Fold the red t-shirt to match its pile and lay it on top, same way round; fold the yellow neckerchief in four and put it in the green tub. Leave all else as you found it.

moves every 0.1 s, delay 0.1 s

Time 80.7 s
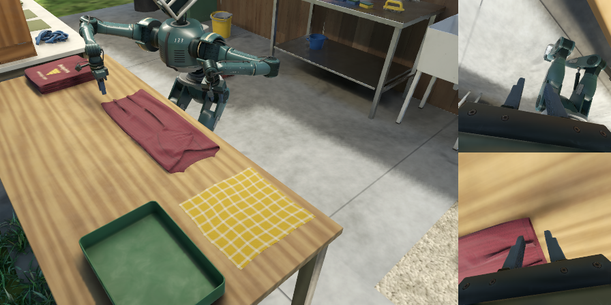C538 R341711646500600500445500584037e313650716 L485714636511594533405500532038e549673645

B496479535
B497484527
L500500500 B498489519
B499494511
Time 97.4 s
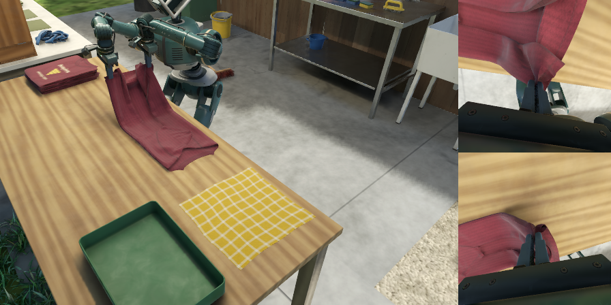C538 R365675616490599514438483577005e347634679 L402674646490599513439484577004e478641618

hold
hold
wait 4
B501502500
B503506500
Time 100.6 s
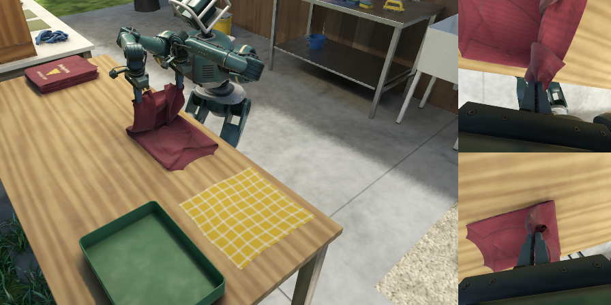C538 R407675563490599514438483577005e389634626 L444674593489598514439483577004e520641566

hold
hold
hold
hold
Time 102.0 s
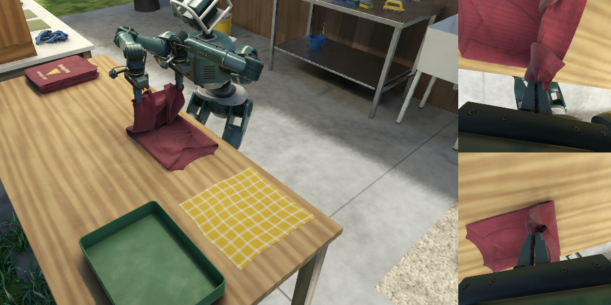C538 R407675563490599514438483577005e386633625 L444674593489599513439483577004e519640563

R491500511 L492499510 B506510502
R492499512 L492499511 B506511503
R491500512500501500500 L491500511500501500500 B507512503
R489500513 L490500512 B507512503
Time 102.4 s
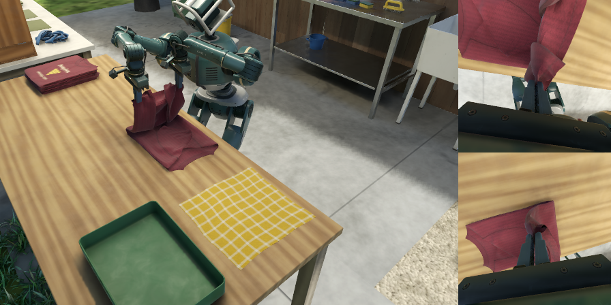C538 R407675563490599514438483577005e383632625 L444674593489599513438483577004e518639559

R489500514 L490500513 B507513503
R488500514 L489500514 B508514503
R489500515501501500500 L489500514500501501500 B508514503
R488500515 L489500514 B508514503
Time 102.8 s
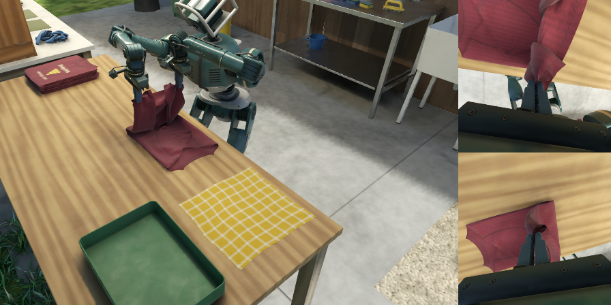C538 R407675563490599513438483577005e381631624 L444674594489599513438483577004e517637556

R488500516 L488500514 B508514503
R487500516 L488499515500501500500 B509515503
R487500515500501500500 L488500515e486493507 B509516504
R487500516e487497517 L488500515501501500500 B509516504
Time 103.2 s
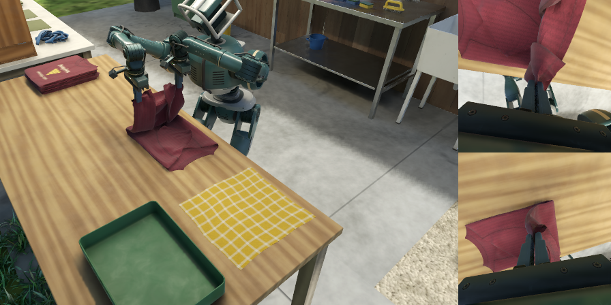C538 R406675563490599514438483577005e380632623 L443674593489599513439483577004e516635553

R488500516 L489500515 B508515503
R488500516500501500500 L488500515 B508515503
R487501516 L488500515500501500500 B508515503
R488500515 L489499514 B508514503
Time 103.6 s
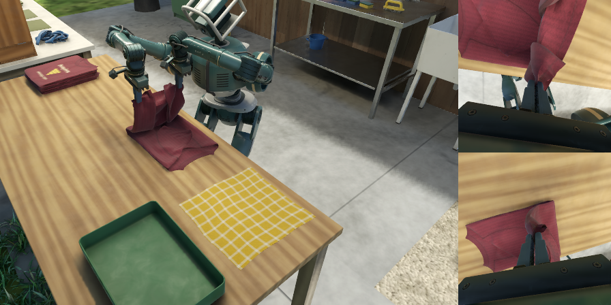C538 R407675563490599514438483577005e379631623 L444674593489598514438483577004e515633550

R489500515 L489500514 B508514503
R489500515500501500500 L489500514 B508514503
R489500514 L490500513500501501500 B508514503
R489499513 L490500512 B508513503
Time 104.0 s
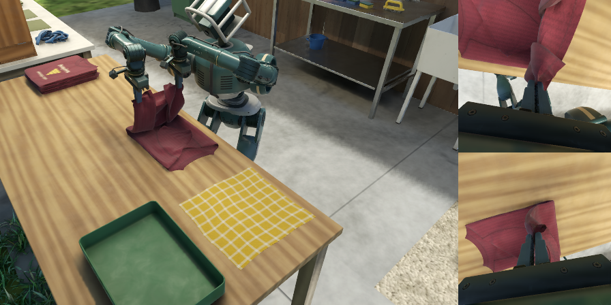C538 R407676563490599514438483577005e379632623 L444674593489598514438483577004e514632548

R490500512 L490500512 B507512503
R491500512501501500500 L491500511 B506511503
R491500512 L492500511500501500500 B506510503
R492500510 L492499509 B506510502
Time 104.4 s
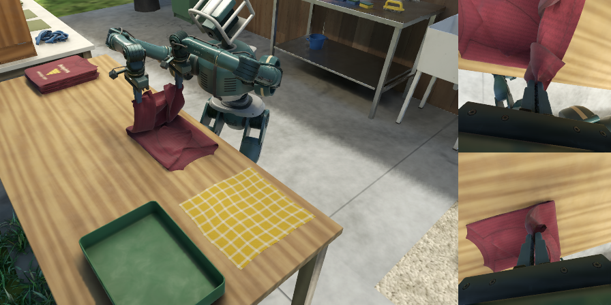C538 R407675563490599514438483577005e379634622 L444674593489598514438482577004e513632546

R493500509 L492500508 B505509502
R494500508 L494500508 B504508502
R494499508 L495500507 B504507502
R495500506e498499508 L496500505 B503506501
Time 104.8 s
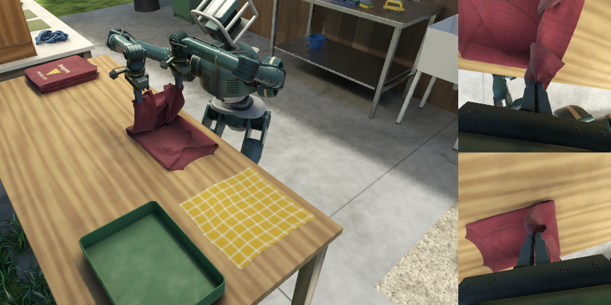C538 R407675563490598514438483577005e379635622 L444674593489598514439482577004e513631546

R496500504500501500500 L496500504 B503505501
R497500504 L497500504 B502503501
L498500503 B502502500
R499500501
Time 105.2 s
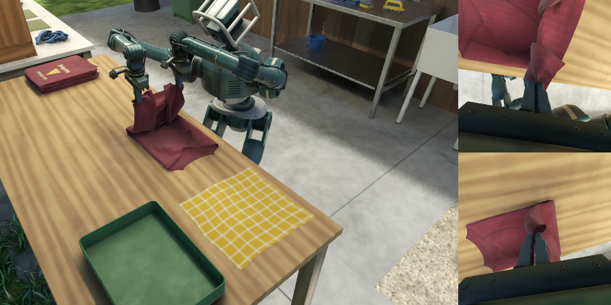C538 R407675563490598514438483577005e380635622 L444674593489598514438482577004e513631545

hold
hold
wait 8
R502502498 L501502498
R503504496501500501500e505494496 L503504497501500501500
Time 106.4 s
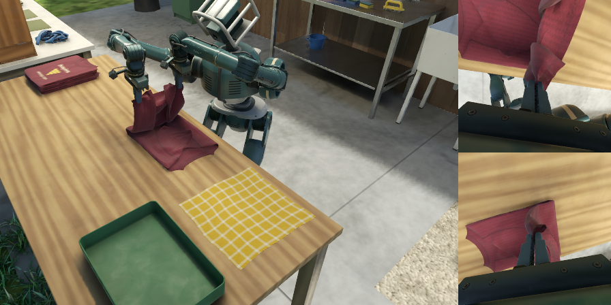C538 R407675563490598514439483577005e380635622 L444674593489598514438482577004e513632545

R506507494502500502500e508490493 L506507494502500502500
R508508493503500502500e509492490 L508509492503500502500
R509511491503500503500 L509511490503500502500
R509512489503500503500 L509513489503500503500
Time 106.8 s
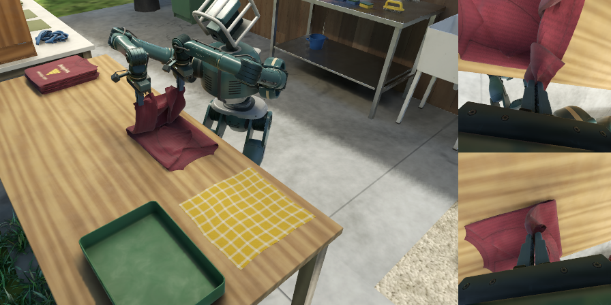C538 R409678560488598517439479576005e384632617 L446677590487598517439479576004e517635540

R510513488503500503500 L510513488504500503500
R511513488503500503500 L511514488504500503500
R511513488503500503500 L510514489504501503500
R510513489503500503500 L510514489503501503500
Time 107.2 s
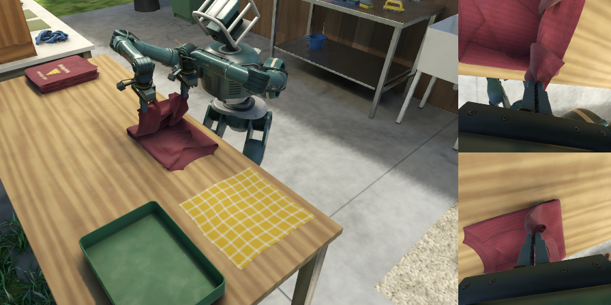C538 R414684555483596522440473575005e388632609 L450683585482596522440472575004e525641534

R510513489503500503500 L510513489503500502500
R510513489503500503500 L510514489504500502500
R510514488503500503500 L510514489504500503500
R509514488503500503500 L510514489503500503500
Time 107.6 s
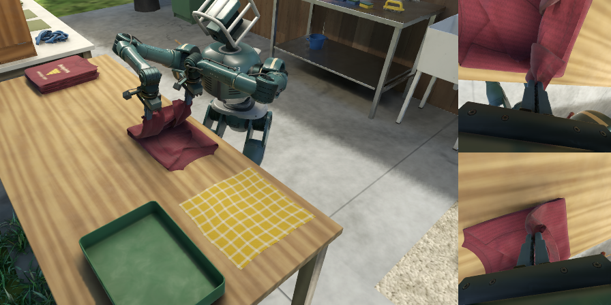C538 R418690550479594526441467574005e393634601 L454689581479594527441466574004e532648529

R509514489504500503500 L510514489504500503500
R509513489504500503500 L509514489504500503500
R509514489504500503500 L509514489504500503500
R509514489503500504500e518504482 L509514490504500503500
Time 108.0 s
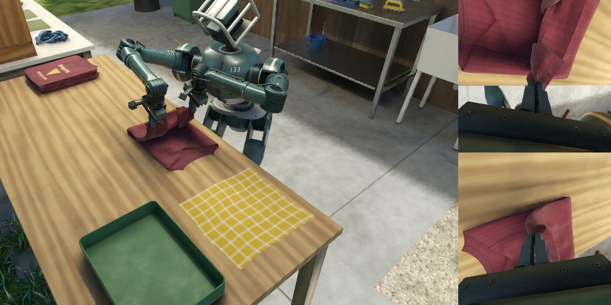C538 R422696545475592532443460572005e399637592 L458695576475592532443460572004e540655525

R508514489504500504500 L509514490504500503500
R509513489504500503500 L509514489504500504500e521514497
R509514489504500503500 L510514489504500504500
R509514489503500503500 L510515489504500503500
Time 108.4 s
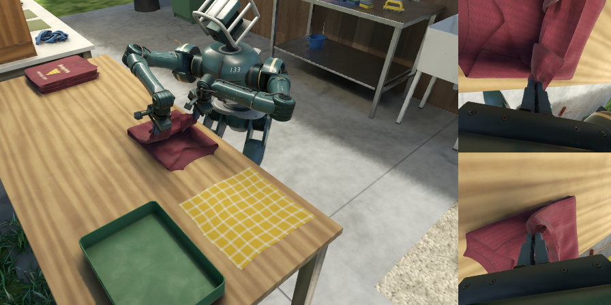C538 R425701541471588537445453569005e406640585 L462701571470588537445453569004e549662523

R509515489504500503500 L509515490504500503500
R508515489504500503500 L508515490504500503500
R508515490504500504500 L509515490504500503500
R508515490503500504500 L509515490504500503500
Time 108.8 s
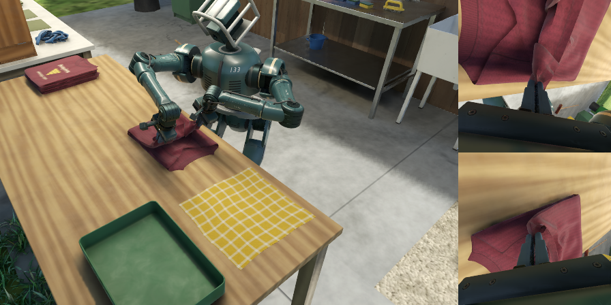C538 R429708536467585542447447566005e414646578 L466707567467585542447447566004e557669523

R508515489503500503500 L509515490504500503500
R509515489503500503500 L509515489503500503500
R509515490503500503500 L509515489503500503500
R508515490503499503500 L508515490503500503500
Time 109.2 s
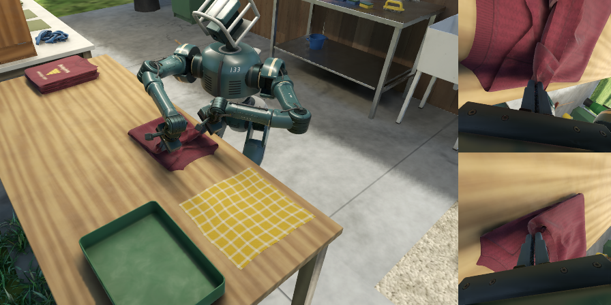C538 R432714532463581546450441563005e423653572 L469714562463581546450441563004e565676524

R507514491503499502500 L507514491503500503500
R506512492503500502500 L506512492503500502500
R505509494 L505509495502500501500
R503507496501500501500 L504506497502500501500
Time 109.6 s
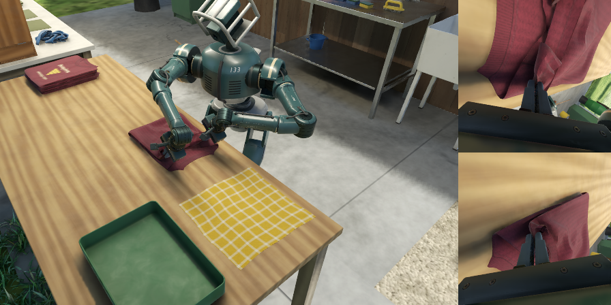C538 R435720528461577550452437561005e431660569 L472719559460577550452437561004e569680526

R501503498 L502503498
hold
hold
hold
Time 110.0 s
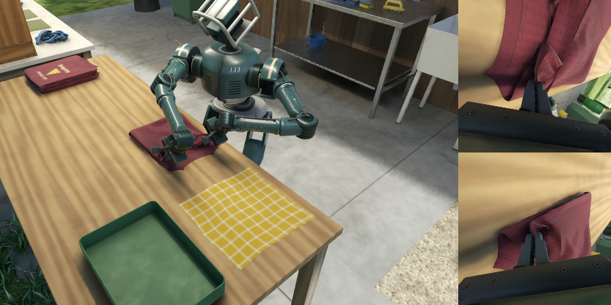C538 R436721528460577550452436560005e432661569 L473720558460577550452436560004e570681526

hold
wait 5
R500498500501500500508 L500498500500500500510
R500497500501500501521 L500497500500500500522
R501496500 L500496500
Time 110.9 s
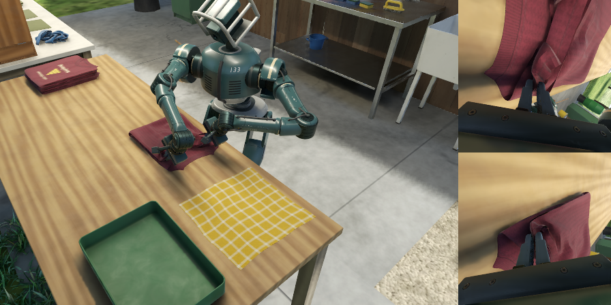C538 R436720528460576551452435560015e433661569 L473720558460577550452436560019e570681526

R500496500 L500496500
hold
hold
hold
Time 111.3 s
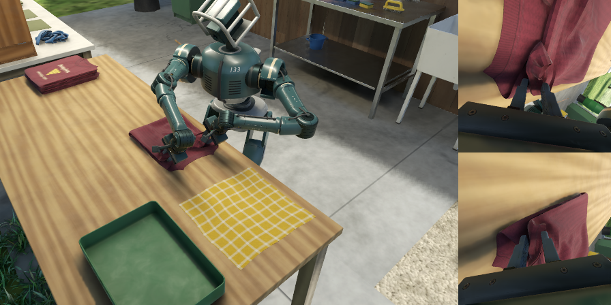C538 R436719528460576551453435560026e433660569 L473719558460577550452436560026e570680526

hold
R503499496498500498500 L503499497498500499500
R506498492496500497503 L506498493496500497503
R510497488494500495500 L510496488494500495500
R511496487493500494500 L511495486492500494503
R510494488491500492500 L510493488491500493500e497480498
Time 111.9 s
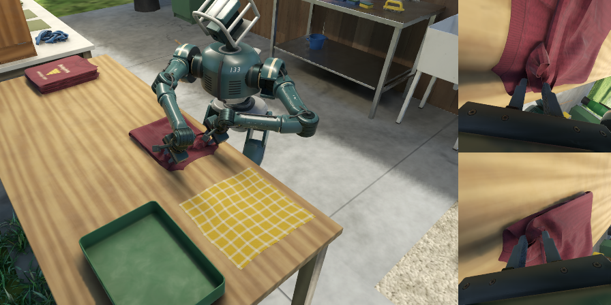C538 R439718524464581546449442564029e434659569 L476718554464582545449442564030e571676526

R507492491489500491503 L507491492490500491500
R503490495488500490500e473477509 L504490495489500490500
R502488498488500490500 L501489497488500491503
R501488500488500491500 L500488499488501491500
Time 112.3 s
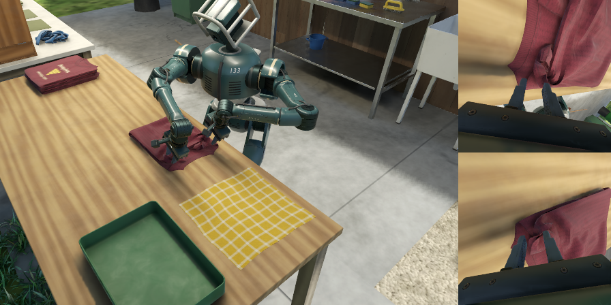C538 R441715520475591532443460572032e424651572 L478714551475591532443459571033e566667525

R501488501489500491500 L499487500489500491500
R499487503490500491500 L497487501490500491500
R498488504491500492503 L496488502491500492500
R498490504493500494500 L496490503493500494500
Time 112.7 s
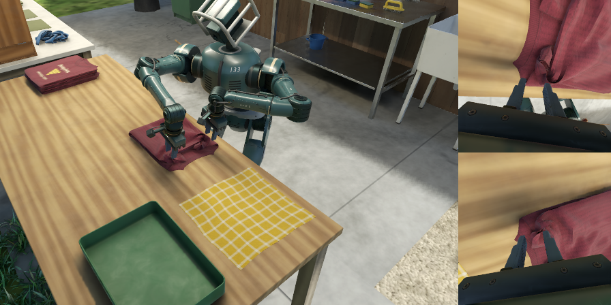C538 R441709521487598517439479577032e412645579 L477709551487598516440479577033e557658524

R498493503496500496500 L497493503495500496500
R499496502498500498500
hold
hold
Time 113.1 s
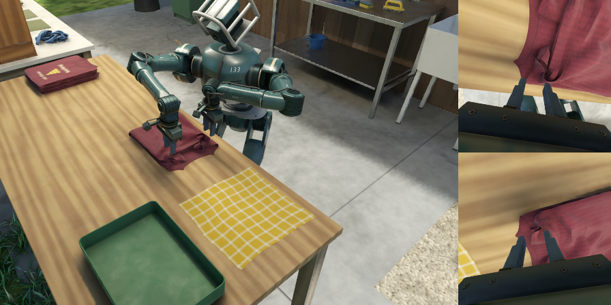C538 R441707522492599511439487578035e408643582 L476706552491599510439487578033e554655525

hold
hold
R496501505501500501500 L496499504501500501500
R492501510502500501500 L490500509502500501500
R487500517503500502500 L484500514503500502500
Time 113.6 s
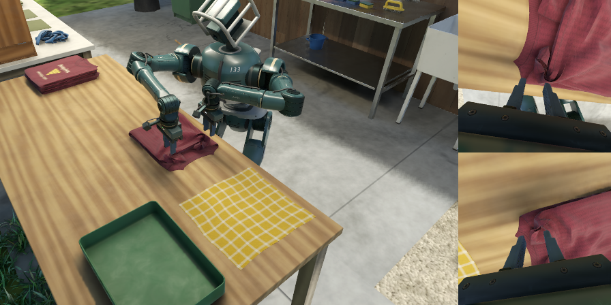C538 R440707524491599512439485578035e407643583 L476706553490599511439485578033e552655524

R484501522503500503500 L479501518503500503500
R482502525504500504500 L477501521504500504500
R481502526505500504500 L475502522505500504500
R481503525506500504500 L477503520506500504500
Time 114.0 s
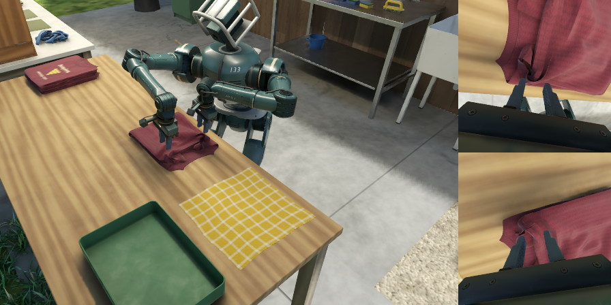C538 R433707533487598517439479577035e400642588 L467706561487598517440479577033e543657524

R482505524506500504500 L478504520506500505500
R485505520506500505500e493496508 L482505518505500505500
R487506518505500505500 L484506516505500505500
R488510515505500504500 L487510514505499504500
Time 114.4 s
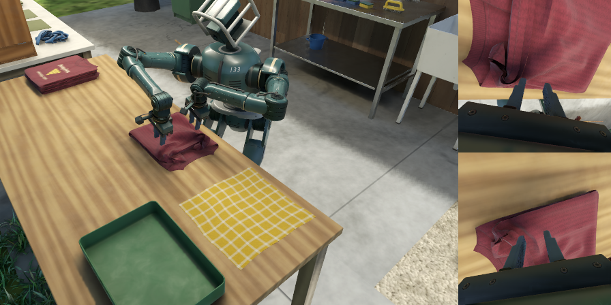C538 R426709543480595524441469574035e397641592 L458708569481595524441469575033e538661525

R489515513505500504500 L489514512505500504500
R491519510505500504500 L492519510504500504500
R494521508504500503500 L494521508504500503500
R496519505503500502500 L496518505503500502500e499510500
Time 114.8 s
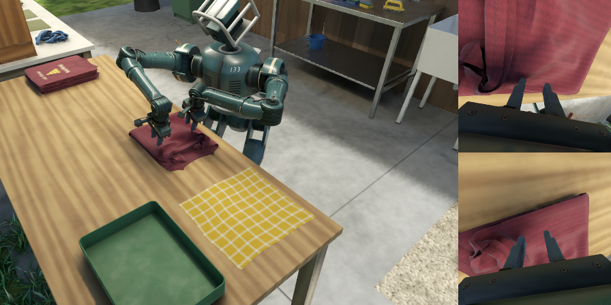C538 R422716548475592531443460572035e396644591 L454715574475592531443461572033e536668525

R497513503502500502500 L497514503502500502500
R499507501 L499507501
hold
R500500500
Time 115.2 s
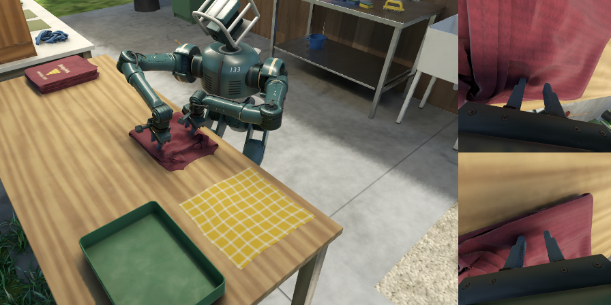C538 R421721549473590533444457571035e396646590 L453719575474591533444458571033e536670524

hold
hold
R502500498 L501500498
R503500496 L503501496
R505500494 L506501494
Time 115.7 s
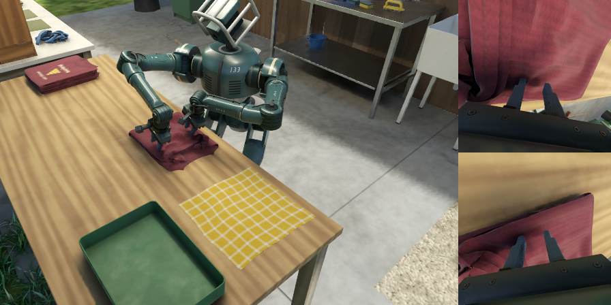C538 R422721548473591533444458571035e396646589 L454719575474591533444458571033e537670524

R507500492 L507501492
R509500490 L509500490
R510500489 L510501489
R510500488 L510501489
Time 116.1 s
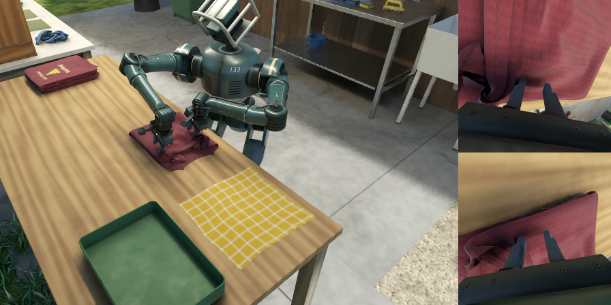C538 R425721544473590533444457571034e400647586 L457720571474591533444458571033e542670524

R510500488 L510501488
R510500488 L510500488
R510500488 L510500488
R510501488e514501491 L510501488
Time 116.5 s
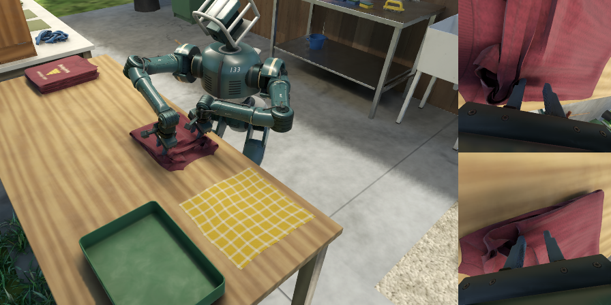C538 R429721539474591533444458571035e405648582 L461720566473591533444458571033e548671523

R510501488 L510501488
R510501488 L510501488
R510501488 L510501488
R509500488 L510501488
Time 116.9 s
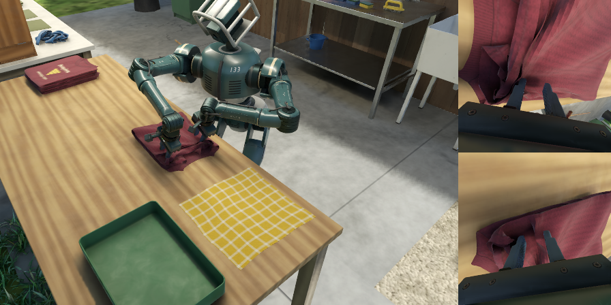C538 R433721534473590533444457571035e411650578 L465720560473591533444458571033e553672523

R510500488 L510500488
R511501487 L510501488
R511502487500500500497 L511502487
R510502487 L511502487
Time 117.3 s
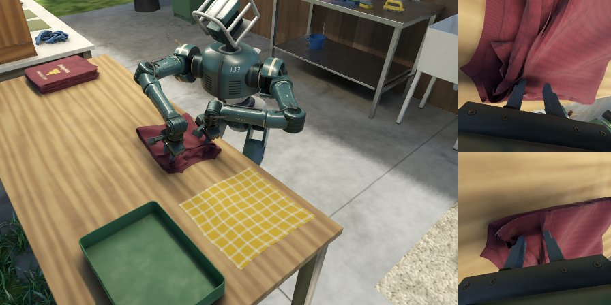C538 R438722529474590533444457571031e417652574 L470721555473591533444458571033e559673523

R510502488 L510501487
R509500489499500499500 L509501489499500499500
R507498491497500498500 L508499491498500498500
R506495492496500497500 L507495492497500497500
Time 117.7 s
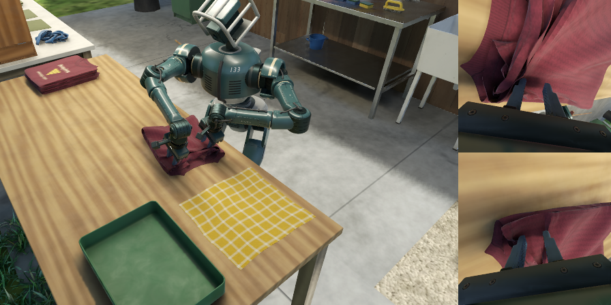C538 R441722524475591532443459571032e422654572 L473721550474591532443459572033e563672524

R506491493495500496503 L506490493496500496500
R505487494495500496503e496495502 L505487494496500496500e497484500
R503486496496500497503e496490504 L503487496496500497500
R502489497497500498500 L502489497497500497500
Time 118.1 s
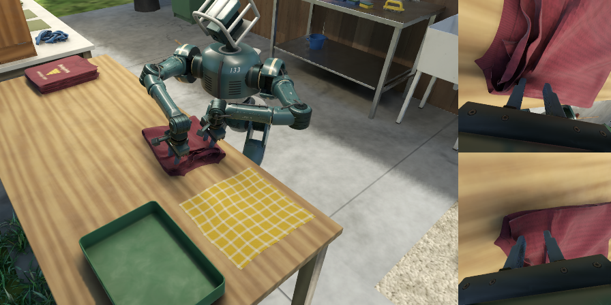C538 R443717522480594526441467574035e421652574 L475716548479594526441466574033e562667524

R501491498498500498500 L501491499498500498500
hold
hold
hold
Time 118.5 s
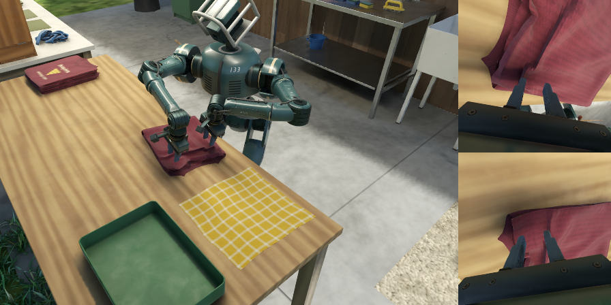C538 R444715521481595524441469574035e420650574 L476714547481595525441469574033e561665524

L500500500
R500500500
hold
L501500500499500500503
R500500499499500500500 L502500499498501499500
R499500499498501499505 L503500497498501498503
R498500498496502498500 L505500495497502498500
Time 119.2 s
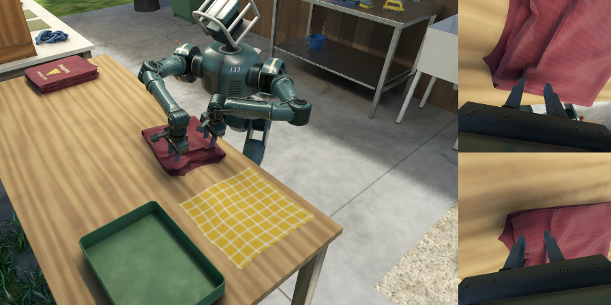C538 R444715521482596523441471575039e419650574 L476714547482596523441471575039e561664524

R498501498495503497505 L506501495495503497505
R498501497494503496500 L508501495494503496500
R497501497493504495505 L508501494493504495505
R496502497493504495500 L508501494493504495500
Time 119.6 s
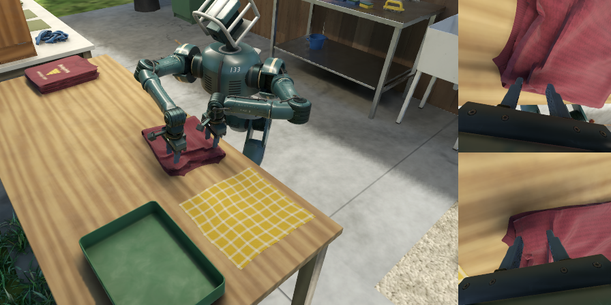C538 R443715520488598516443480580049e414649577 L479714545488598516443480580049e561662524

R496502497493504496505 L508502495493504495505
R496502497493504496500 L508502496493504495500
R496503498493504495504 L507503496493504495504
R496506499494503495500 L506505497494504496500
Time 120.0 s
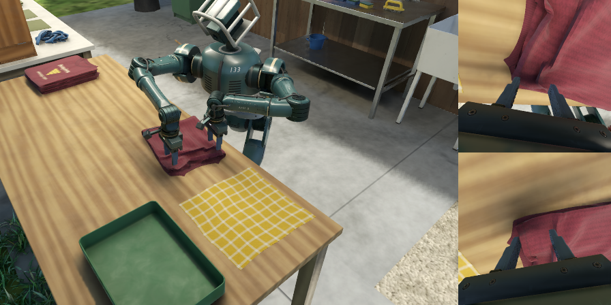C538 R441716519495600506448492585058e407648580 L483715543495600506447493585058e559660524

R497509499495503496500 L505507497495503496500
R498509499497502497500 L504507498497503497500
R498507500498501498500 L502506499498502498500
R499503500499501499500
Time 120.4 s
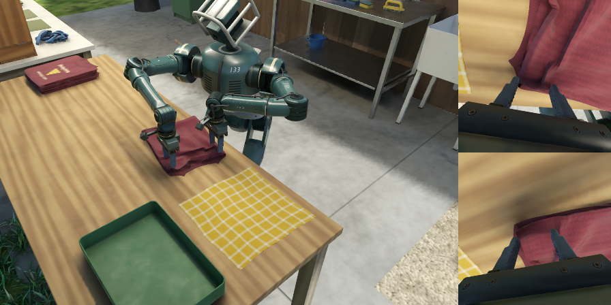C538 R440719518500600501450499587058e403650583 L484718542500600501451499587058e558660524

L501501500499500500503
hold
L500500500
hold
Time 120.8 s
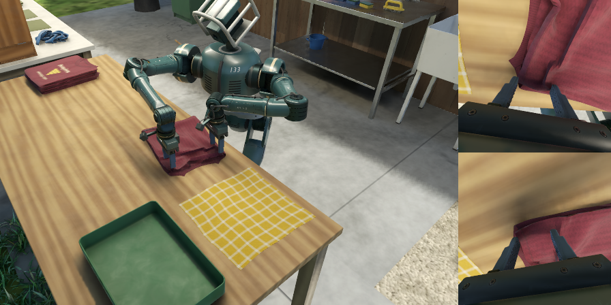C538 R440720518500600500451499587058e403650583 L484719542500600500451500587061e558660524

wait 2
R499504502501500501500 L499504500502500501500
R498510504503500503500 L498510501504500502500
R497515504503500503500 L498513502504500503500
R497515503 L498514502
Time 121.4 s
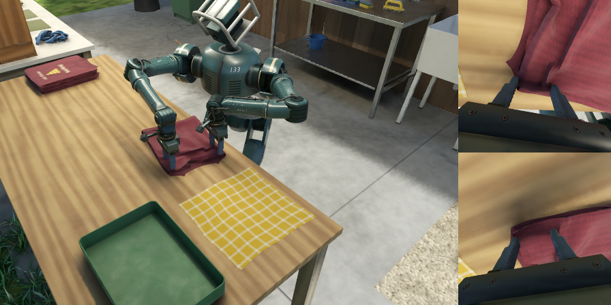C538 R439723520497600503451495587058e404651582 L484722542497600504451495587061e559663524

R498511502 L499511501500500500497
R499507502 L499507501500500500500
R500505501 L500504500
R500505501 L500503500500500500496
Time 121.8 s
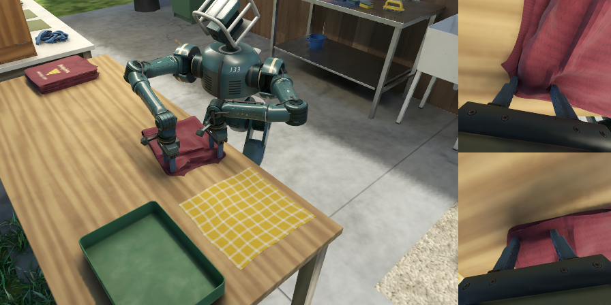C538 R439726520497600503451496587058e403653582 L483725542497600504451495587061e559665524

L500503500500500500509
hold
hold
L500503500
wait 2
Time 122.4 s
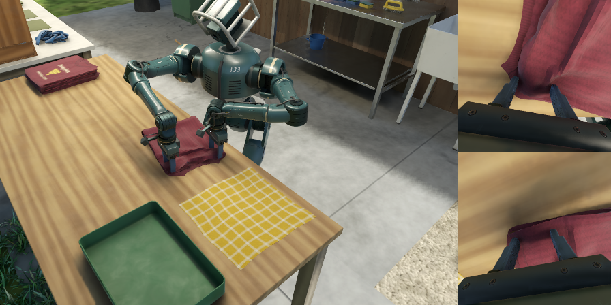C538 R439726520497600503451496587058e403653582 L483725543496600504451495587060e559665524

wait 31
R499504501501500500493 L501503500500500499490
L501503500500500499490
R500505501
L500504499
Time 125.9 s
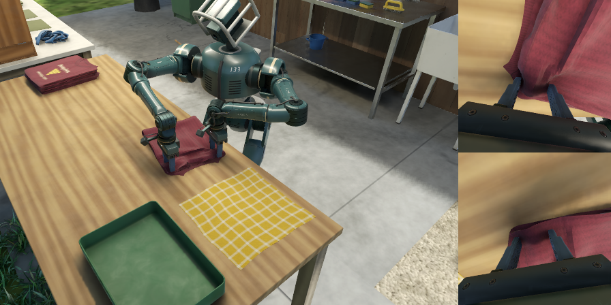C538 R439726520497600503451496587052e403653582 L483725543497600504451495587051e559665524

R500504500501500500490 L500504499500500500493
R500504500501500500490
R500505501
L501503500
